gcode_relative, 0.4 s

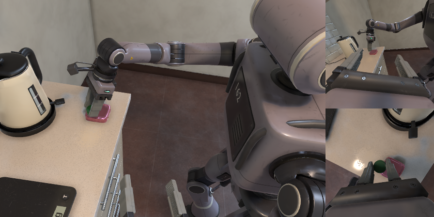R 572 -53 78, 30 23 -93, 59 -81 -1, 36. L 348 238 201, 30 -95 -8, -88 -25 -41, 94. Camera 347 452 647, 0 -70 -72, -99 -10 11

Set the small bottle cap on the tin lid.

T1 G91 G1 X-0.7 Y-37.6 Z-23.4 A0.1 B0.5 C-3.1 S24.5
